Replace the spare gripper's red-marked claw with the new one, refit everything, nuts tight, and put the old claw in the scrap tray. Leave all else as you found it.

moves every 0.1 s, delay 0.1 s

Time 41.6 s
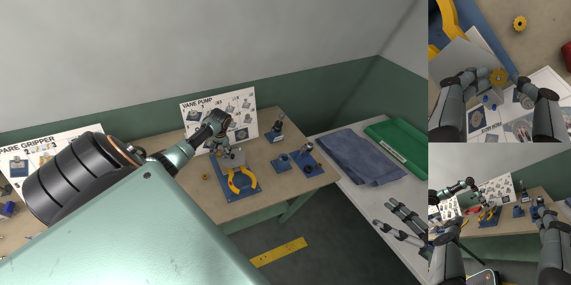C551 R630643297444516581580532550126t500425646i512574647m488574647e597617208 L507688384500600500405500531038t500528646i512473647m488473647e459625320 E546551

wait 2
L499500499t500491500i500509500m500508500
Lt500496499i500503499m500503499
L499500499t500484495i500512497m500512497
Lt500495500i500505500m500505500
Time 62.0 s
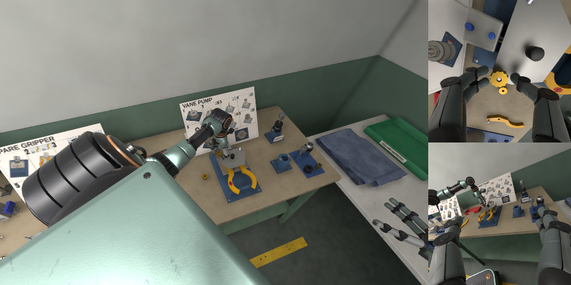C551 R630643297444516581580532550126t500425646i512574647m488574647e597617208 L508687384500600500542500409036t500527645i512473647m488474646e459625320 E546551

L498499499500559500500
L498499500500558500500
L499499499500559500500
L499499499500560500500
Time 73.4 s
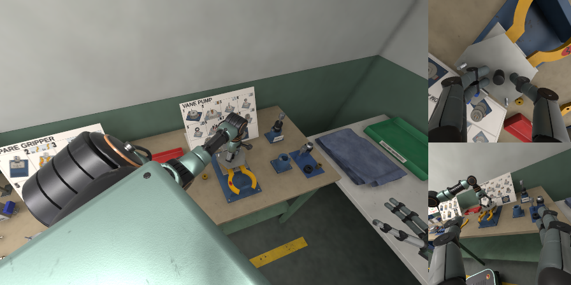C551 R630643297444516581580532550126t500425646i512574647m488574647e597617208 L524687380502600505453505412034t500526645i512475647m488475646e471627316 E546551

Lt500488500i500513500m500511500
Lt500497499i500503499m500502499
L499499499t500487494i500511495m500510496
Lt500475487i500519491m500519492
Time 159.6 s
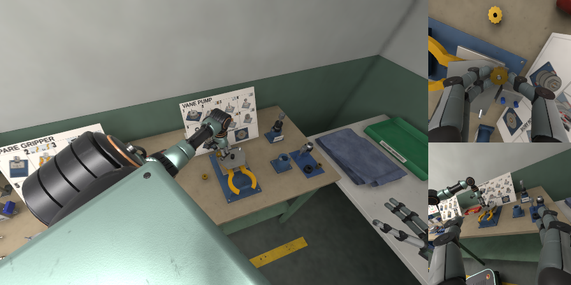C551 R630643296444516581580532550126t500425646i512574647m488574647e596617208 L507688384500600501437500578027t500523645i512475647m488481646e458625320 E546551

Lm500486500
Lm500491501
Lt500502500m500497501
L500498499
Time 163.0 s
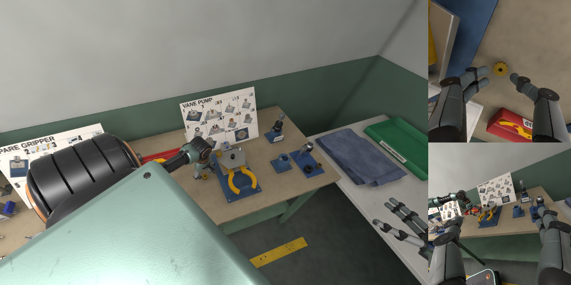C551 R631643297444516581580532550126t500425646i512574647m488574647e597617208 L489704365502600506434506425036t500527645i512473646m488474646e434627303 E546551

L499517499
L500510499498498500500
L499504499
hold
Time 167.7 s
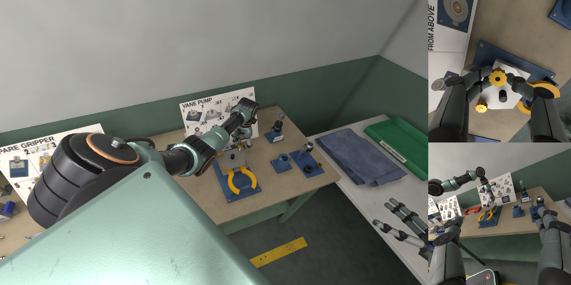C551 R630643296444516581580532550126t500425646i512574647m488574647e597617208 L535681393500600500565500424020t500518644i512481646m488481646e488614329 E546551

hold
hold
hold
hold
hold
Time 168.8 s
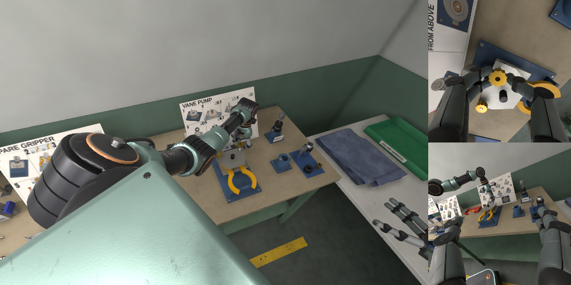C551 R630643296444516581580532550126t500425646i512574647m488574647e596617208 L535682393500600500565500424020t500518644i512481646m488481646e488614329 E546551

L500508499
L499509498
L499508498
L499505499
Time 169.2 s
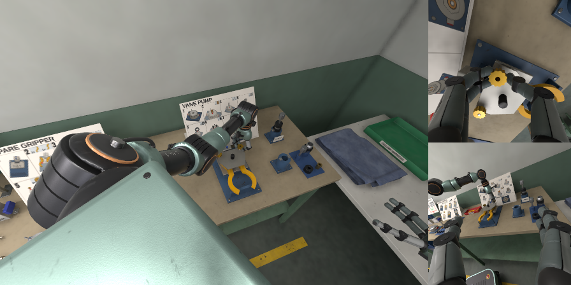C551 R630643296444516581580532550126t500425646i512574647m488574647e596617208 L535687392500600500565500424020t500518644i512481646m488481646e489613329 E546551

hold
L499499499
hold
Lt500478490i500518493m500517493
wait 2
L498498499500524500500
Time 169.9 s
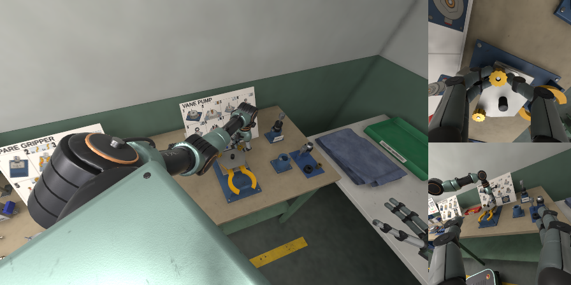C551 R630643296444516581580532550126t500425646i512574647m488574647e596617208 L535687393500600500565500424020t500518644i512481646m488481646e489613329 E546551

L498498499500548500500
L498498499500560500500
L498498499500559500500
L498498499500561499500
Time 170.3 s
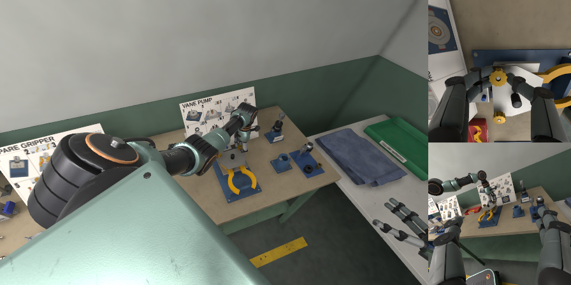C551 R630643296444516581580532550126t500425646i512574647m488574647e596617208 L534687393500600500517500401020t500518644i512481646m488482646e489613329 E546551

L499498500500560499500
L499498500500561500500
L499498499500560500500
L500498499500561500500
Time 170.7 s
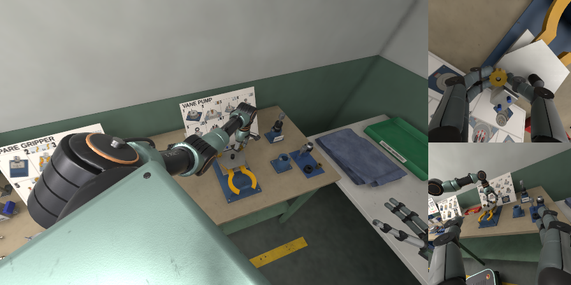C551 R630643296444516581580532550126t500425646i512574647m488574647e597617208 L534687393500600500437500423020t500518644i512481646m488482645e488614329 E546551

L500498499500560500500
L500498499500561500500
L500498499500561500500
L500498499500560500500
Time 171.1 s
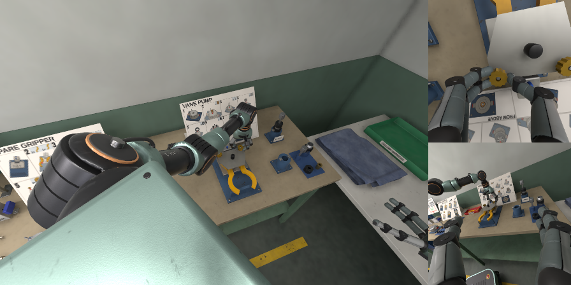C551 R630643296444516581580532550126t500425646i512574647m488574647e597617208 L534687393500600500400500498020t500518644i512481646m488482645e489613329 E546551

L500498498500560500500
L500498498500560500500
L500498498500561500500
L500498498500561500500
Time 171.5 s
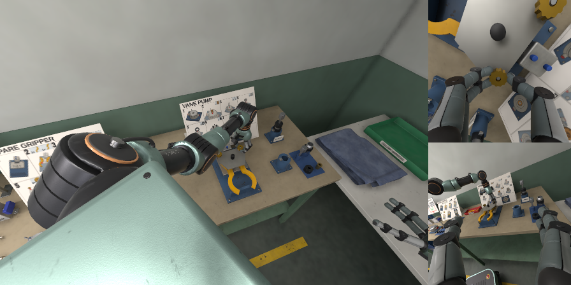C551 R630643296444516581580532550126t500425646i512574647m488574647e596617208 L534687393500600500432501574020t500518644i512481646m488482645e489613329 E546551

L500498497501561500500
L500498497501560500500
L499498497500557500500
L499498497500537500500
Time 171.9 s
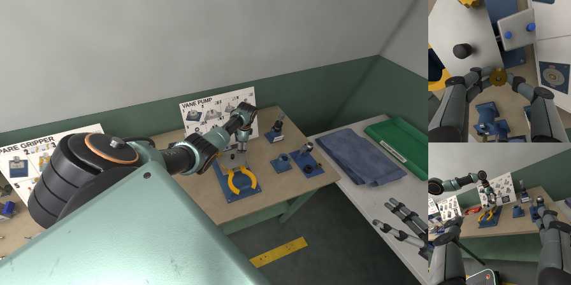C551 R630643296444516581580532550126t500425646i512574647m488574647e596617207 L535687393500600500512500599020t500519644i512481646m488482645e489613329 E546551

L499498498500514500500
Lt500479491i500517494m500516494
L498498498500500500500
hold
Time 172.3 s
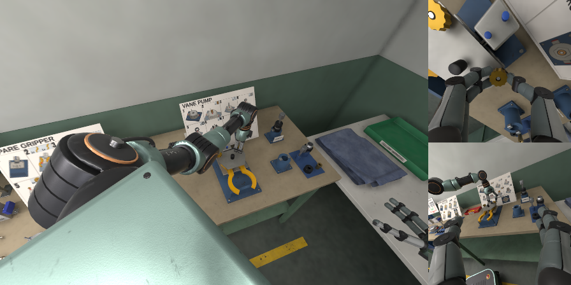C551 R630643296444516581580532550126t500425646i512574647m488574647e596617208 L535687393500600500544500590020t500519645i512481646m488482645e489612329 E546551

Lt500484494i500513496m500512496
Lt500494498i500504499m500504499
Lt500501500i500499500m500499500
Lt500502500i500498500m500498500
L499499498500496500500t500503500i500497500m500497500
L499499498500477500500t500503500i500496500m500496500
L499499499500455500500t500505500i500495500m500495500
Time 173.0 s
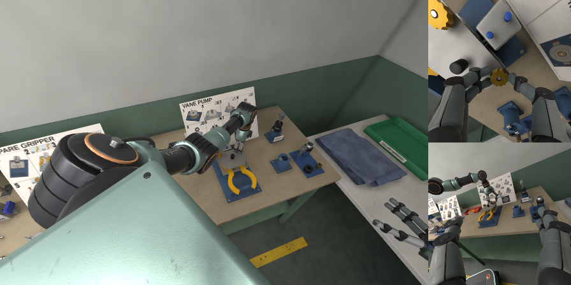C551 R630643296444516581580532550126t500425646i512574647m488574647e596617208 L535687393500600500539500592026t500523645i512479646m488479646e489612329 E546551

L498499499500443500500
L498498499500441500500m500497500
L498498499500440500500
L498499499500440500500i500499501m500499501
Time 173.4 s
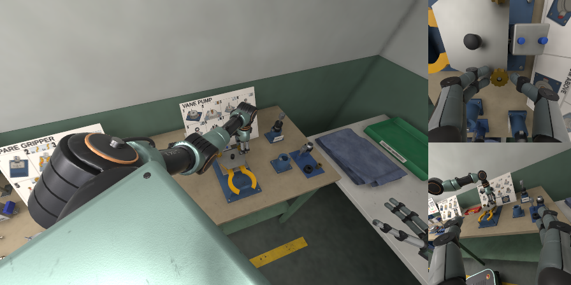C551 R630643296444516581580532550126t500425646i512574647m488574647e596617208 L534687393500600500452500588035t500527645i512475646m488475646e489613329 E546551

L498499498500441500500m500499501
L499499498500440500500
L499498498500440500500
L499498498500440500500
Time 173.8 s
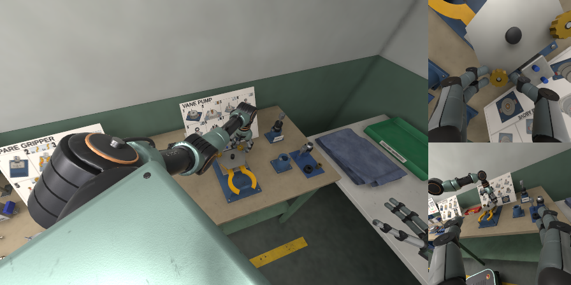C551 R630643296444516581580532550126t500425646i512574647m488574647e596617208 L534687393500600500406500533036t500527645i512474647m488474647e489613329 E546551

L499499498500440500500
L499499499500441500500
L499499499500441500500
L499498499500440500500
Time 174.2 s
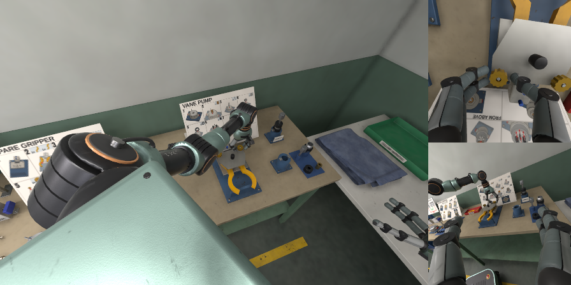C551 R630643297444516581580532550126t500425646i512574647m488574647e596617208 L534687393500600500419500442036t500527645i512474647m488474647e489613329 E546551

L500499498500440500500
L500499498500441500500
L500499498500441500500
L499498499501440500500
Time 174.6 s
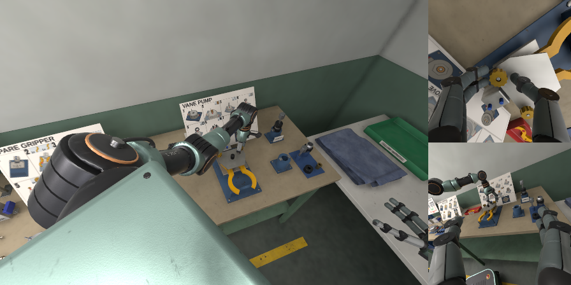C551 R630643296444516581580532550126t500425646i512574647m488574647e596617208 L534687393500600500489500401036t500527645i512474647m488474647e489613329 E546551

L499498499501440500500
L499499499500440500500
L500499499500440500500
L500499499500440500500
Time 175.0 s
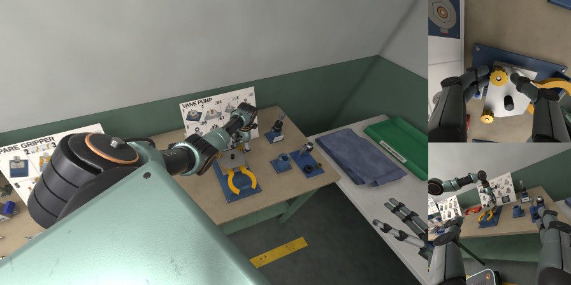C551 R630643296444516581580532550126t500425646i512574647m488574647e596617208 L535687393500600500560500420036t500527645i512474647m488474647e489613329 E546551

L500499499500441500500
L499498500500441500500
L499498500501440500500
L498498499501441500500
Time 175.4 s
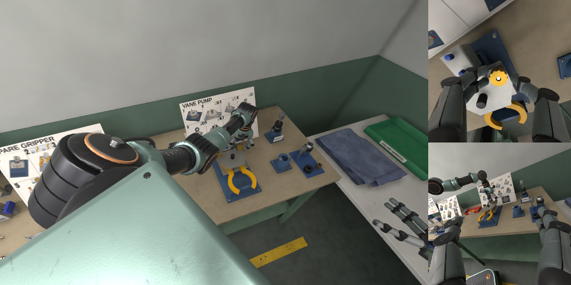C551 R630643296444516581580532550126t500425646i512574647m488574647e596617208 L535687393500600500600500492036t500527645i512474647m488474647e489612329 E546551

L499499499500441500500
L499499499500458500500
L499499499500481500500
hold
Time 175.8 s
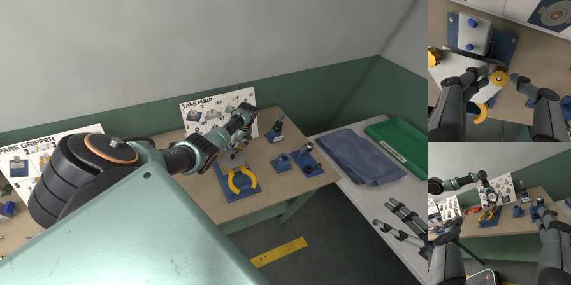C551 R630643296444516581580532550126t500425646i512574647m488574647e596617208 L535687393500600500582500557036t500527645i512474647m488474647e490612329 E546551

hold
Lt500499501i500503500m500502500
L499498500t500496501i500506500m500505500
Lt500495500m500505500
Lt500494500i500506500m500505500
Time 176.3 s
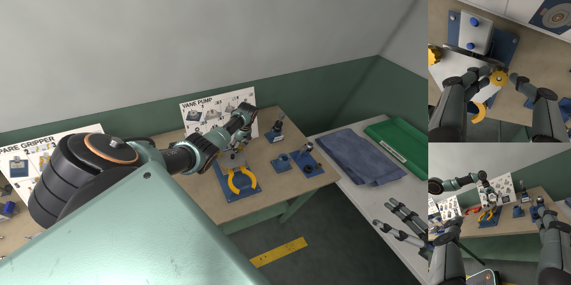C551 R630643296444516581580532550126t500425646i512574647m488574647e596617208 L535687393500600500582500558029t500524646i512478647m488477647e490612330 E546551

Lt500494500i500505500m500505500
L499498499500503499500t500492497i500507498m500506498
L499499498500523499500t500484493i500513495m500512496
L499499498500545500500t500483492i500514494m500513495
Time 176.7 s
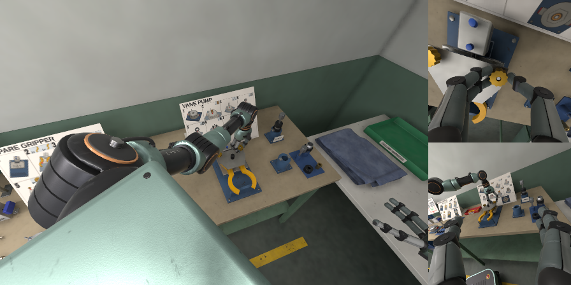C551 R630643296444516581580532550126t500425646i512574647m488574647e596617208 L535687393500600500588500548021t500520645i512481647m488481646e489612329 E546551

L499498498501557500500t500486494i500512495m500510496
L499498498500560500500t500483493i500514495m500512496
L498498498500560500500t500482493i500515495m500513496
L498498498500559500500
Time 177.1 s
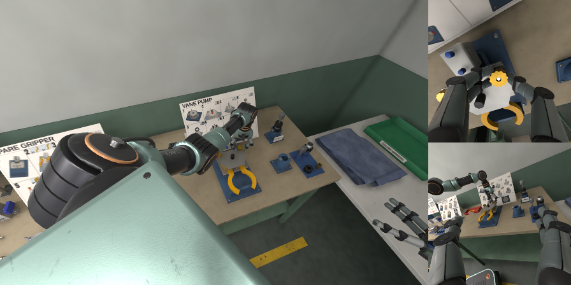C551 R630643296444516581580532550126t500425646i512574647m488574647e596617208 L535688393500600500597500477020t500519645i512482646m488482646e489613329 E546551

L498498498500559500500
L498498498500560500500
L498498499500559500500
L498498499500559499500
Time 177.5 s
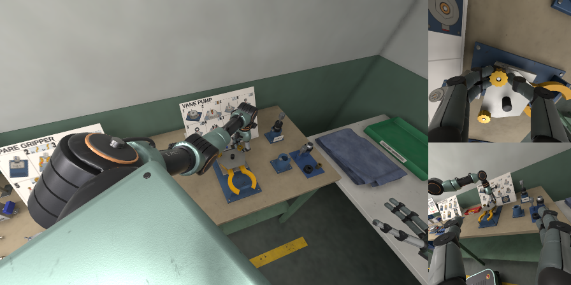C551 R630643296444516581580532550126t500425646i512574647m488574647e596617208 L534688393500600500538500407020t500519645i512482646m488482646e489613329 E546551

L498498499500559499500t500484494i500513495m500511496
L498498499500559500500
L498498499500559500500i500513496
L498498499500559500500
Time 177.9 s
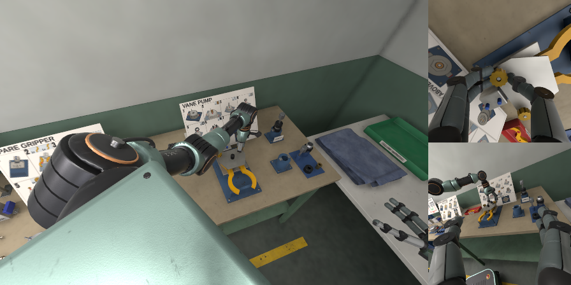C551 R630643296444516581580532550126t500425646i512574647m488574647e596617208 L534688393500600500466500406020t500520645i512482646m488482646e489613329 E546551

L498498499500560500500t500485494i500512496
L499498500500559500500
L499498500500559500500
L499498499500561500500
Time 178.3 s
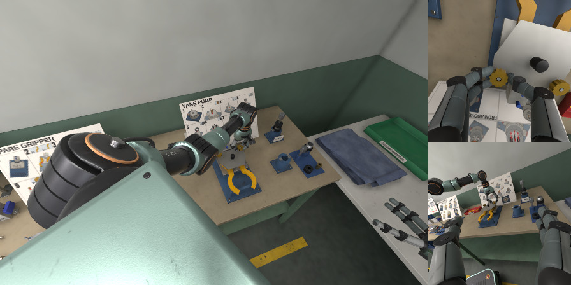C551 R630643296444516581580532550126t500425646i512574647m488574647e596617208 L534688393500600500407500463021t500520645i512482647m488482646e489613329 E546551

L499498499500559500500m500510497
L499498499500559500500
L499498499500560500500
L499498499500560500500
